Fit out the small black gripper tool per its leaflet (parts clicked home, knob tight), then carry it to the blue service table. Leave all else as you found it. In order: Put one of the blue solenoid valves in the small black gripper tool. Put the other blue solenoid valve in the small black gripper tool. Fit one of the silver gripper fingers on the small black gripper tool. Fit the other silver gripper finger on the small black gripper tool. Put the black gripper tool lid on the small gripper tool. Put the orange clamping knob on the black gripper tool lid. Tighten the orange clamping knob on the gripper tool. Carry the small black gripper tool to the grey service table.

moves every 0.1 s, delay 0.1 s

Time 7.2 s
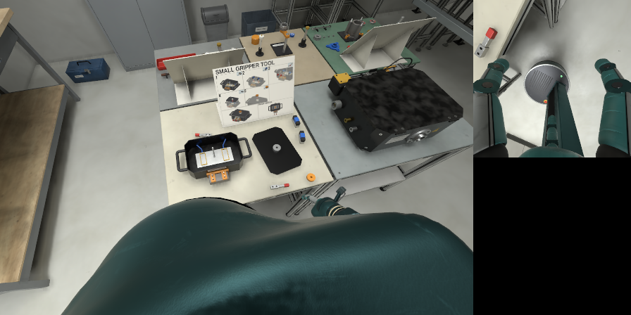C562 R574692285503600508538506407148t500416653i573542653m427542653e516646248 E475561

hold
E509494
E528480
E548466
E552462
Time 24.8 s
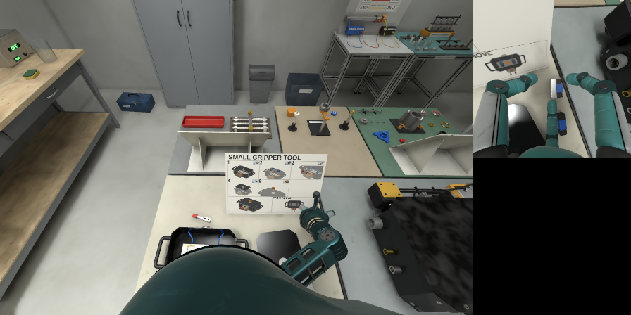C553 R580694321545579542569500427056t500464653i531518652m468518653e509652249 E488552

R501501502
hold
hold
R500500499
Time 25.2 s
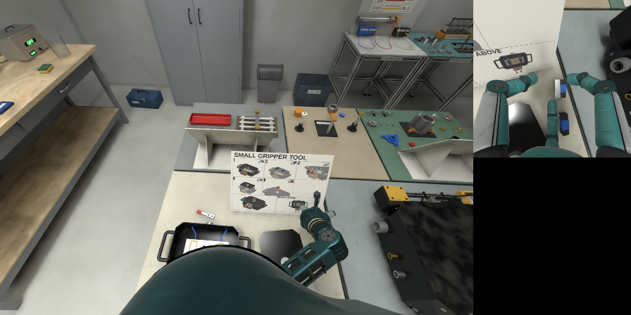C553 R580694319545579542569500427056t500464653i531518652m468518653e510652248 E488552

hold
hold
hold
hold
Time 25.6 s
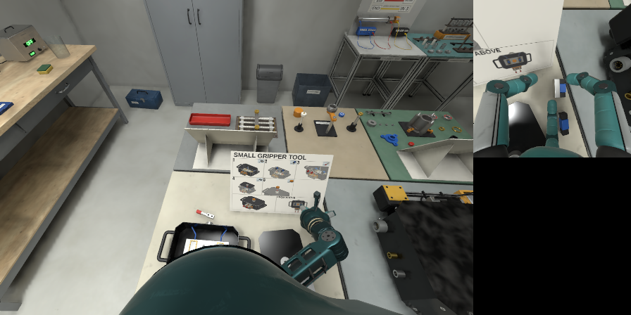C553 R580694320545579542569500427056t500464653i531518652m468518653e510652249 E488552

R501500497498502502500
R502501492496505505500
R504504487494508509500
R505509483492510511500
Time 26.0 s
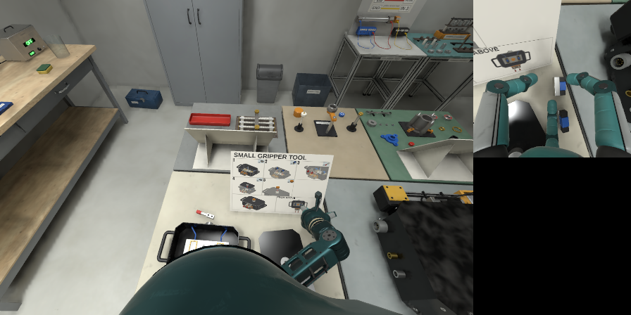C553 R580694317543582537565500424056t500464653i531518652m468518653e511651249 E488552

R506511481490511511500
R505511480489511511500
R505511480489511511500
R505512480489511511500
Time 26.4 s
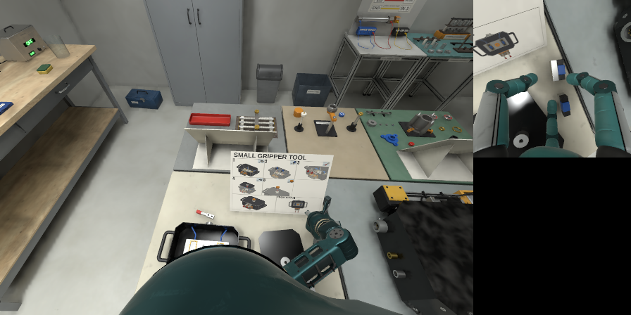C553 R582700307531594516551498414056t500464653i531518652m468518653e516650251 E488552

R505512481489511511500
R505512481489511511500
R504511482489510512500
R504510483489510512500
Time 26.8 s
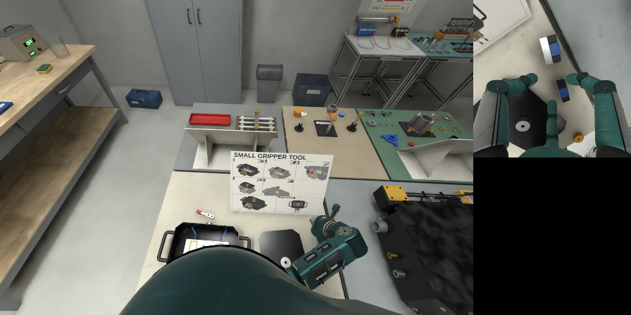C553 R584705300518598500539493408056t500464653i531518652m468518653e523648254 E488552

R503508484489511511500
R502508485490511511500
R500507488492509509500
R500505491494507507500
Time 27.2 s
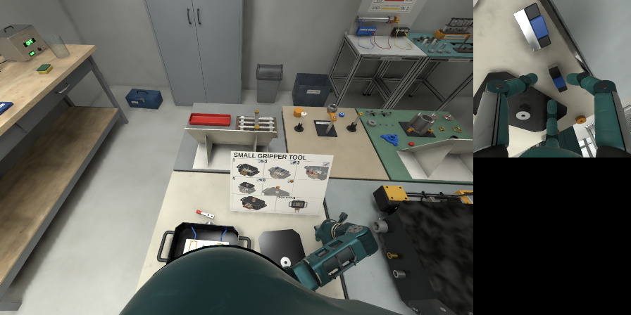C553 R584708293500599484527484405056t500464653i531518652m468518653e530644257 E488552

R499504494496505504500
R500503497498503502500
R499503498499501501500
hold
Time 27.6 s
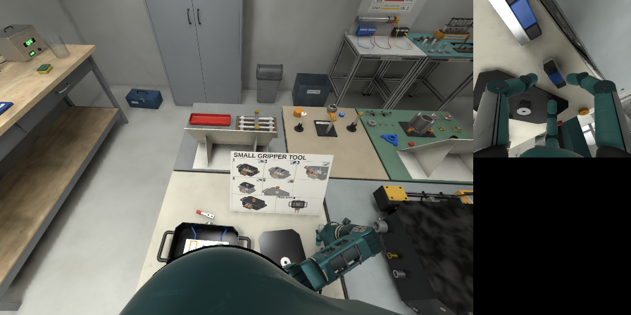C553 R584710290493598479521481404056t500464653i531518652m468518653e532643257 E488552

R500500500
hold
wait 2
R500510499500501500500
R499519498
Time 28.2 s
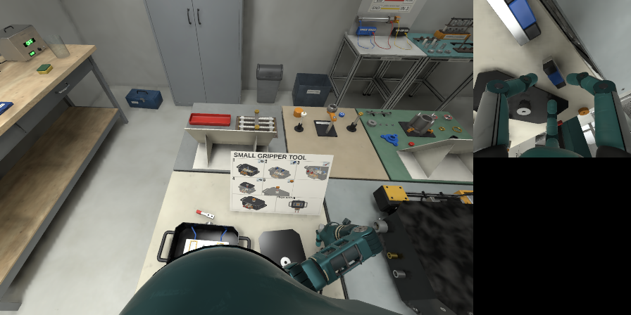C553 R584710290493598479522481404056t500464653i531518652m468518653e533643258 E488552

R499519498
R500514500500500500500t500504500i498499500m503499500
R500509500t500505500i496498500m504497500
R500505500t500502500i499499500m502499500
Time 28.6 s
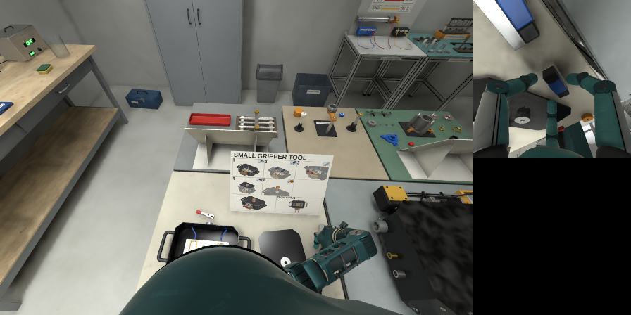C553 R584718290492597478521480404054t500465653i531518652m469518652e534643258 E488552

Rt500509497i489494497m511494497
Rt500501500i499499500m502499500
R500500500t500507498i493496498m507496498
Rt500515495i483490492m517490492
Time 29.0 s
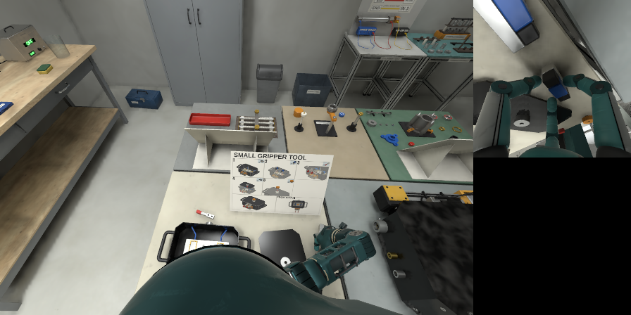C553 R584719290493597479521481404041t500471652i525514651m476514651e534642258 E488552

Rt500528487i469482481m531482481
Rt500529484i466480476m534481476
R500499500t500523487m529483479
R500495500t500518490m524486482
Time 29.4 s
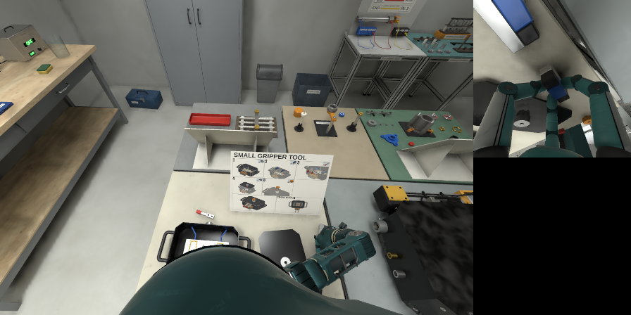C553 R584719290493597479521480404016t500488646i523513651m491505645e534642258 E488552

R500491500t500512493i462478474m518489486
R500486500t500511493i462478473
R500484500
R500489500
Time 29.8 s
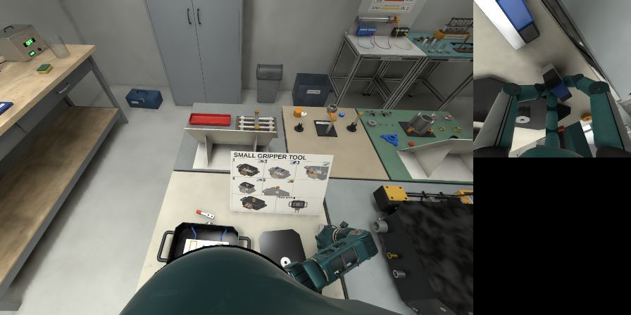C553 R584714290493597479521481404013t500491645i524514651m493504644e533643257 E488552

hold
hold
hold
hold
R495498499498498497500
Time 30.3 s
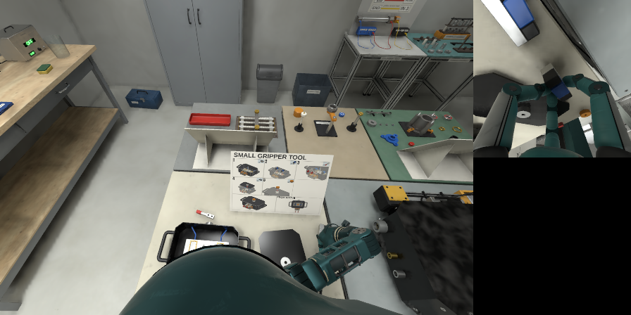C553 R584713290493597479521481404013t500491645i524514651m493504645e532643257 E488552

R489497499495496494500
R479497500493493491500
R473497501492491488500
R466495502492490486500
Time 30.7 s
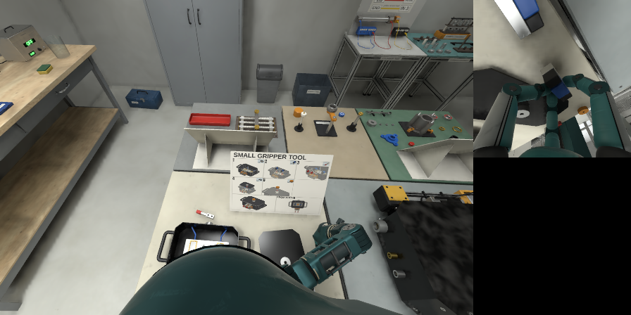C553 R577712290507595470526469409014t500491645i524514651m493504645e521648256 E488552

R462491504492489485500
R457485505494489485500
R454481506496490486500m518489485
R451478506498490488500
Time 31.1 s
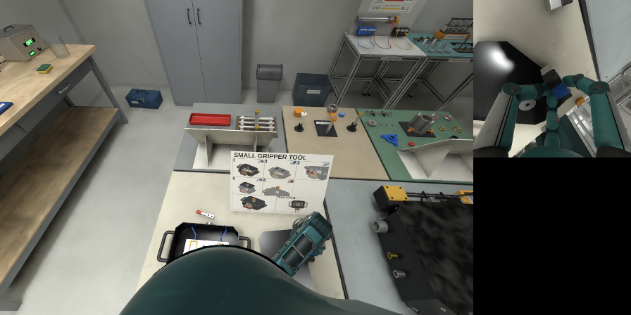C553 R563707291529589465531456416014t500492645i524514651m493504645e503652248 E488552

R450476507501491490500
R449477506503493493500
R449479504505494496500
R448481503506494499500
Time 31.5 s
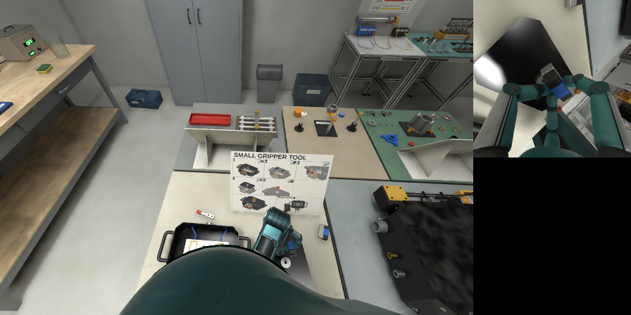C553 R542697294545584471535453419014t500492645i524514651m493504645e495653236 E488552

R447484503506495502500
R446489501506497505500
R445493500506498509500
R445497499504499512500
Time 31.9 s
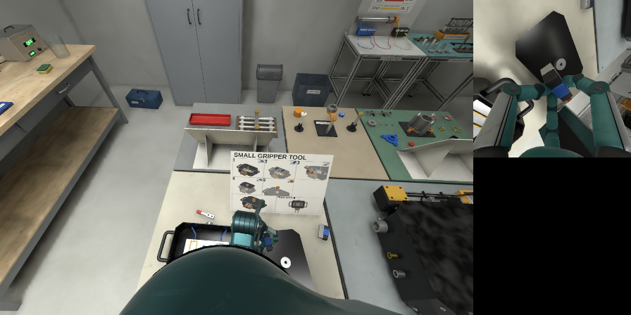C553 R516690295543589484543464417014t500492645i524514652m493504645e496652227 E488552

R446502498502500514500
R446508498500502517500
R448513497499504518500
R453519498497506519500
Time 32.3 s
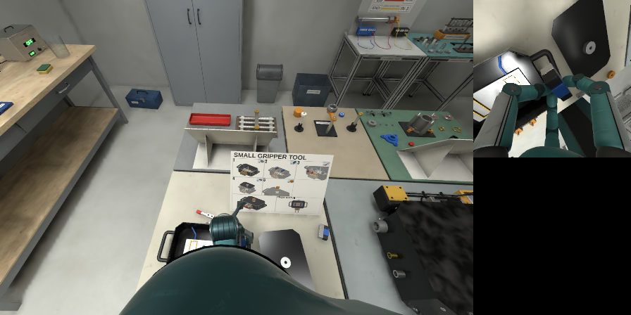C553 R496692295526595485548474416014t500492645i525514652m493504645e499652226 E488552

R459523499496507518500
R471524501496508515500
R481522502497507511500
R491517503498505507500
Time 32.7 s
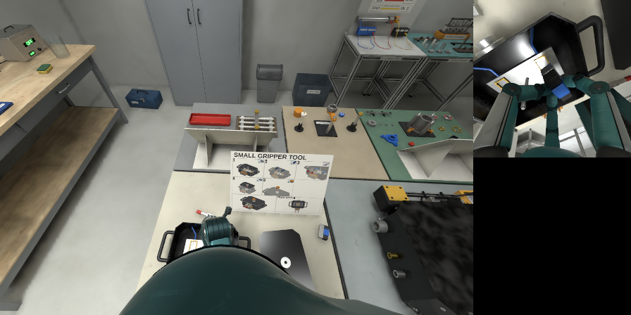C553 R481702294503598479544479413014t500492644i525514652m493504645e499652227 E488552

R496512502
hold
R500502500
hold
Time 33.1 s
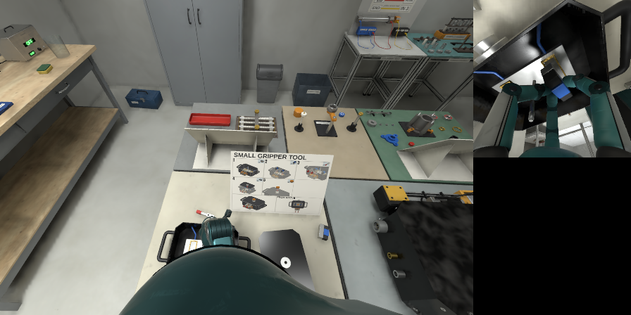C553 R479706295498597477543480412014t500492644i525514652m493504645e499652227 E488552

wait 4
R499500499 B500500499
R499500498 B501500497
R499499498500499500500 B502500493
R498499497 B503500488
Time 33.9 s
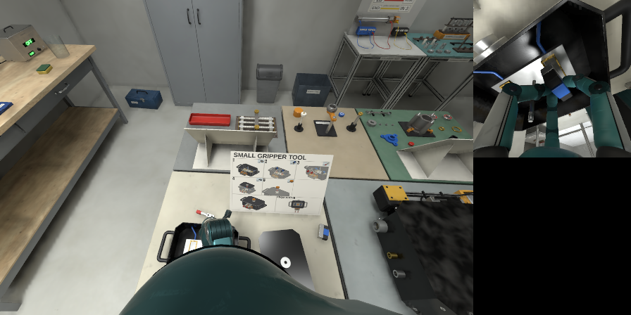C553 R479706294498597478543480412014t500492644i525514652m493504645e499652227 E488552

R497500496500499500500 B503500485
R496500495500498500500 B504500482
R495500493500497500500 B505500480
R494500492500497500500 B506500478
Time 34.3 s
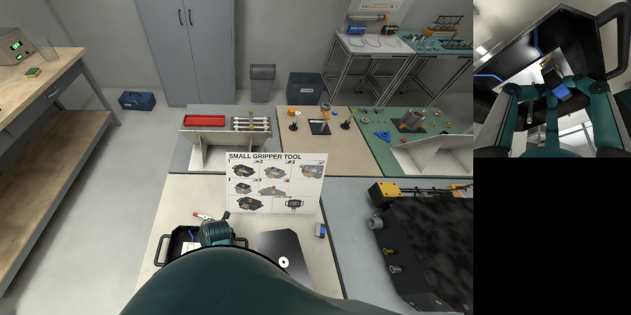C553 R477706292499597478545481413014t500492644i525514652m493504645e500651225 E488552

R493500492500497500500 B505500478
R492499491500496500500 B505500477
R491499490499496501500 B506500478
R491500490499496501500 B506500479
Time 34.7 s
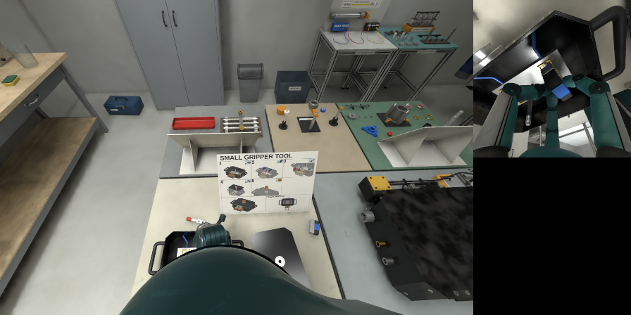C553 R474706288500597477550481416014t500492644i525514652m493504645e502651223 E488552

R491500491500496500500 B505500480
R492500492500496500500 B504500482
R493500493500497500500 B503500486
R493499494500497500500 B503500489
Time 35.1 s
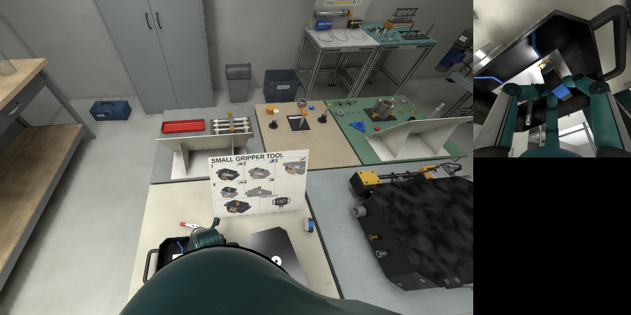C553 R471706285501597477554480418014t500492644i525514652m493504645e504651222 E488552

R494499495500497500500 B502500493
R495500497 B501500496
R496500498500498500500
R497499498
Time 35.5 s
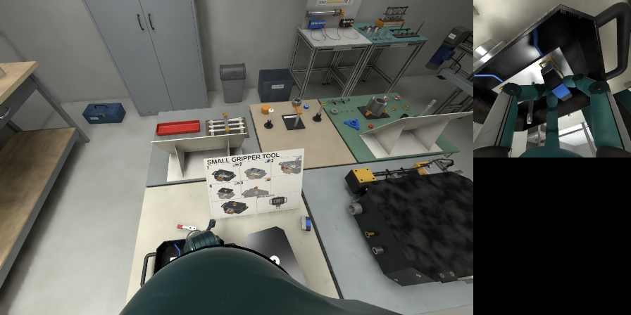C553 R468706283502597477557480420014t500492644i525514652m493504645e505651222 E488552

R498499498
R499500499
R499500500500499500500
hold
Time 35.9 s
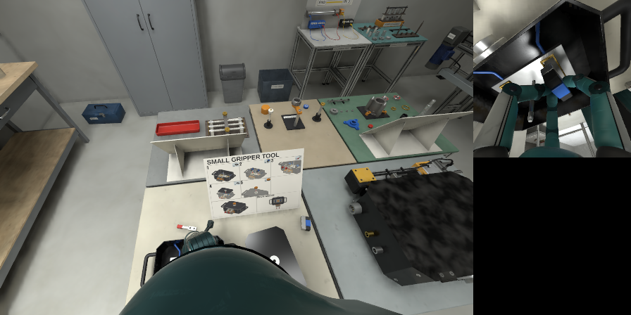C553 R467706283502597477558480421014t500492644i525514652m493504645e505651223 E488552

hold
hold
R501500501 B499500501
R501500504500501500500 B497500504
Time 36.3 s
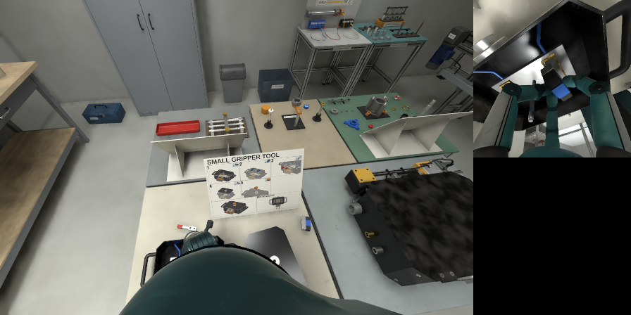C553 R467706283503597477559480421014t500492644i525514652m493504645e505651223 E488552

R501499506 B495500508
R500499508500501500500 B493500513
R501500510500501500500 B491500516
R502500512500502500500 B489500519
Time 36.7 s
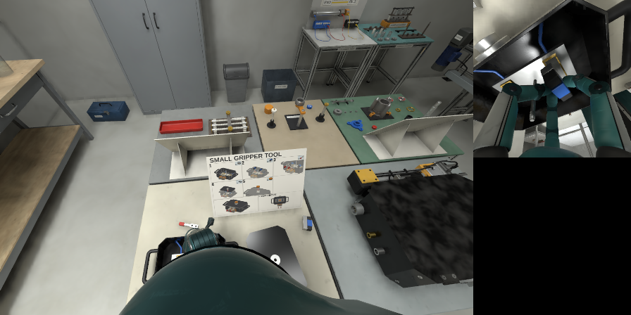C553 R468706287502597477557480420014t500492644i525514652m493504645e503651226 E488552

R503499514500503500500 B487500521
R504499516500503500500 B487500523
R506500517501503499500 B486500523
R507500517501504499500 B487500522
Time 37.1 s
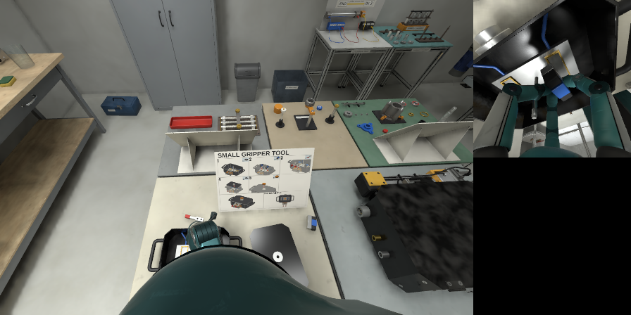C553 R469706293501597477554480418014t500492644i525514652m493504645e501652230 E488552

R508500517500504500500 B487500521
R508499516500504500500 B488500520
R508499514500504500500 B489500517
R508499511500503500500 B492500514
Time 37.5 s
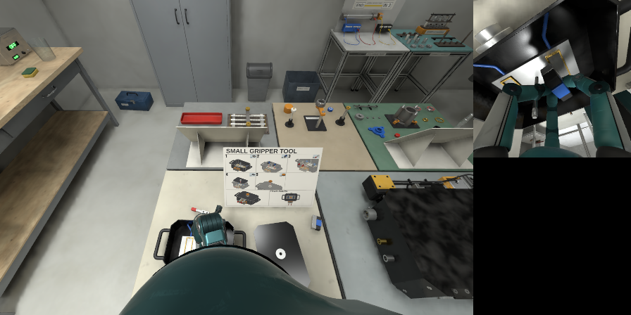C553 R473706300499597477548480415014t500492644i525514652m493504645e498653234 E488552

R508500509500503500500 B494500510
R507500507500503499500 B496500506
R506500504
R505500502500502500500 B500500501
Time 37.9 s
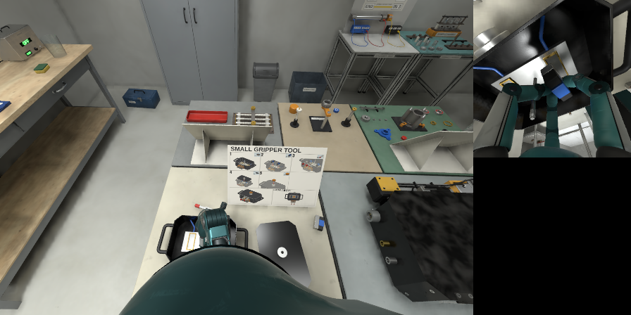C553 R476706302499597477545480413014t500492644i525514652m493504645e498653236 E488552

R505500501 B501500503
R504500500500502500500 B501500506
R504500499 B502500508
R504499499500501500500 B502500511
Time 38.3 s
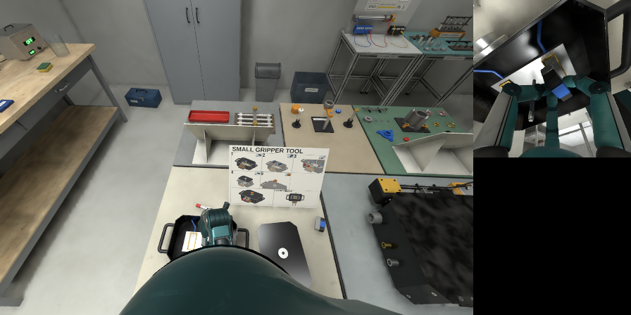C553 R478706302498597477543480412014t500492644i525514652m493504645e498653235 E488552

R505499499500502500500 B503500513
R506500499 B503500515
R508500499500502500500 B504500517
R509500499500503500500 B504500519
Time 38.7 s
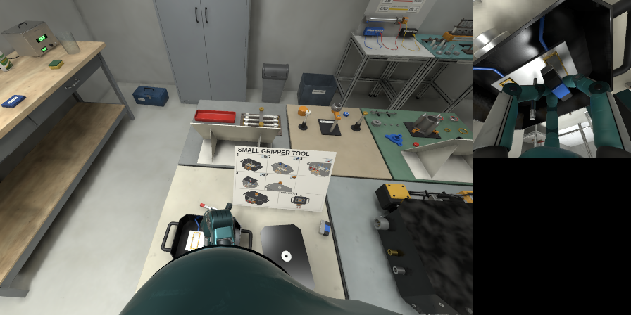C553 R480706302498597477541480411014t500492644i525514652m493504645e498653234 E488552

R510499498500504500500 B504500521
R511499498500504499500 B504500522
R512500497500504499500 B505500523
R513500498500504500500 B505500523
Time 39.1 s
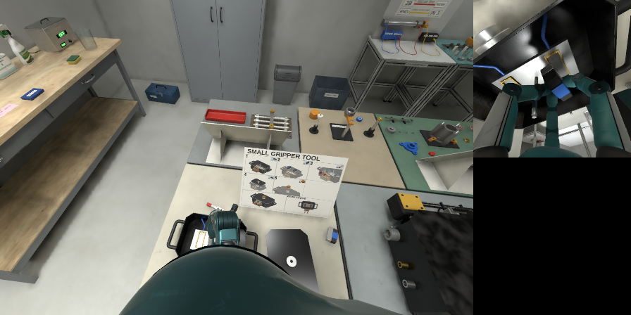C553 R485706301497597477536480409014t500492644i525514652m493504645e497653232 E488552

R514500498500504500500 B505500524
R514500498500504500500 B505500524
R514500497500504500500 B505500525
R514499497500505500500 B505500524
